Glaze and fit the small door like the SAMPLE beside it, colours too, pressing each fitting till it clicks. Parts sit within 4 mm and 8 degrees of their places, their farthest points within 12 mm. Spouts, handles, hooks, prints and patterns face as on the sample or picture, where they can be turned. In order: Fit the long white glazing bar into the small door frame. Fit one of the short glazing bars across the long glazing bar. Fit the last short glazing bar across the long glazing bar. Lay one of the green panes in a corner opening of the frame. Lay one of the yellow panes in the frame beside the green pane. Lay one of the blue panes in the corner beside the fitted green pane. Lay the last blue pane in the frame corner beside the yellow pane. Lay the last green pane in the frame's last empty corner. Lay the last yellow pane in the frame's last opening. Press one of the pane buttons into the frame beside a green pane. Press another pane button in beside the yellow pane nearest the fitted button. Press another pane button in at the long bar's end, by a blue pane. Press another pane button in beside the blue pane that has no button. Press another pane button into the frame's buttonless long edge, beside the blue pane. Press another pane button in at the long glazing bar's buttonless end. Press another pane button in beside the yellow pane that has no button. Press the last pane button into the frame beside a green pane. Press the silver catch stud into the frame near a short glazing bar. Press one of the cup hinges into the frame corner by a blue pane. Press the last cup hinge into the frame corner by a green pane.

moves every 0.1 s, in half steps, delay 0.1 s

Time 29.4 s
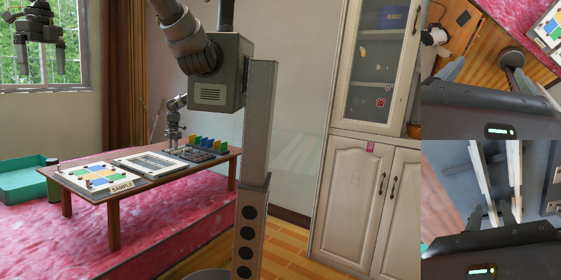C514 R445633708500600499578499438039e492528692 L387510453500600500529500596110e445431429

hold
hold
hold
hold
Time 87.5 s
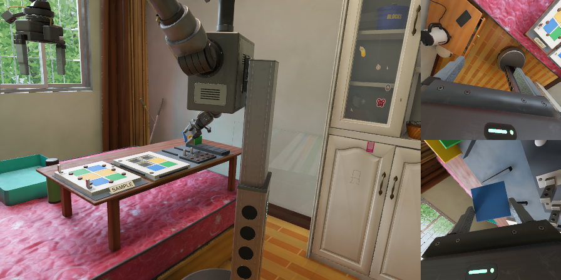C514 R462612705444571542539568438077e534513703 L387510453500600500529500596110e445431429

R432510435535444461500
R432510435535444461500
R434510436533444463500e416518491
R431508433533442463500e404514487
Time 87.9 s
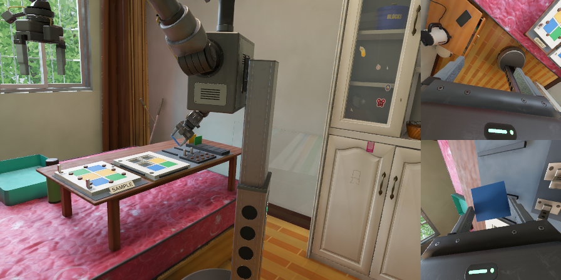C514 R448614692448576539574563477077e520518702 L387510453500600500529500596110e445431429

R431510436532442464500
R432512435532442464500
R432512435530440463500
R434512436529440464500
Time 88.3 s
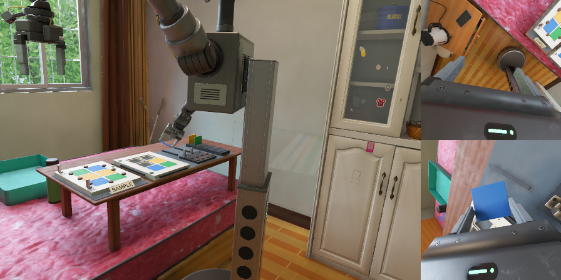C514 R434616680452580536588542523077e500521698 L387510453500600500529500596110e445431429

R434516436528440466500
R435518435528440466500e389506445
R441522440525444468500e397504442
R448524450521452476500e417504445
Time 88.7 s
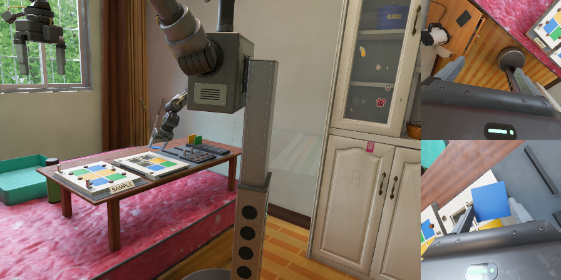C514 R421619667457584533576514564077e478522687 L387510453500600500529500596110e445431429

R467536468512468484500
R484540482507484493500
R499530496503496497500
R501512499
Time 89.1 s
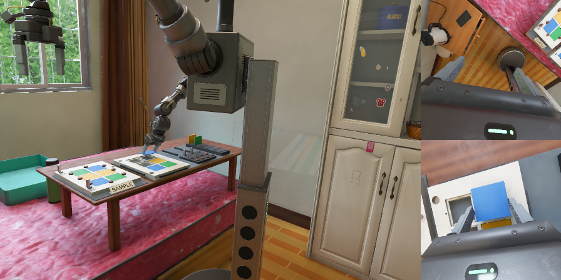C514 R415626661460586532563500578077e471525681 L387511452500600500529500596110e445431429

hold
hold
hold
hold
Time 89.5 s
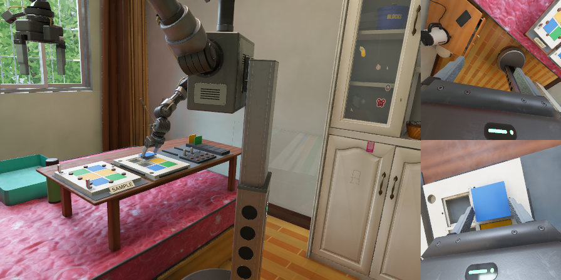C514 R415627661460586532563500578077e471525681 L387510453500600500529500596110e445431429

hold
hold
R500508500500498500500
R500514500
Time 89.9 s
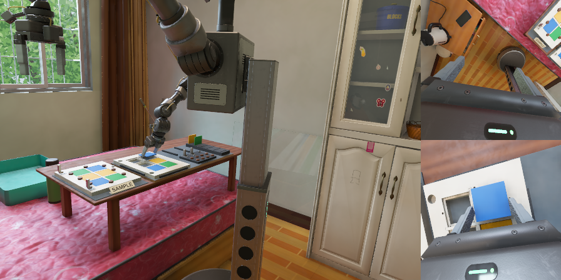C514 R415627661460586532563500578077e471526681 L387510453500600500529500596110e445431429

R501518499
R501516501
hold
hold
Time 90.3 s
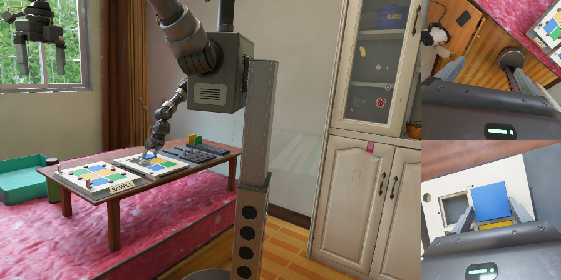C514 R415631661460586532562500578077e471527680 L387510452500600500529500596110e445431429

hold
R500500500500500500510
R499498501500500500515
R500492500
R500484500
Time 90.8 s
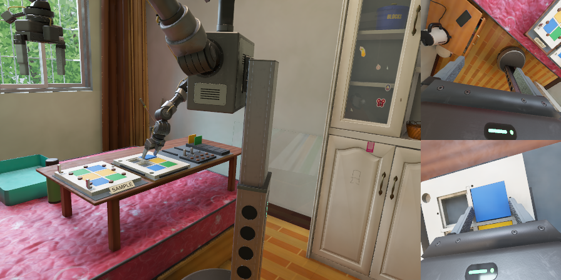C514 R415630661460586532562500578085e471527680 L387510453500600500529500596110e445431429

R501488501
hold
hold
R500500500
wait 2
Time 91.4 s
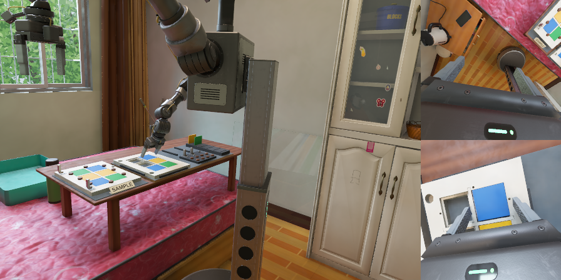C514 R415629661460586532562500578092e471526681 L387510453500600500529500596110e445431429

hold
R501480501499502501500
R506460506497506503506
R519458524492520509500
R533472540485536516500
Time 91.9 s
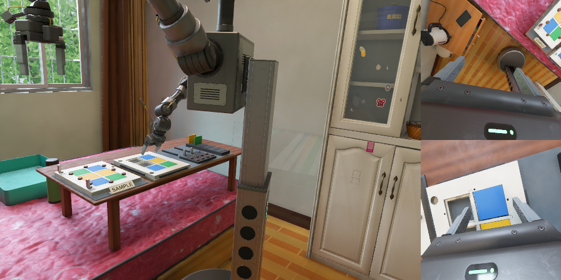C514 R416623663459585532566504575098e474523684 L387510452500600500529500596110e445431429

R551484560476552524500
R558486570472562529500e591490555
R563488575469566532500e600488552
R561486575469564532500
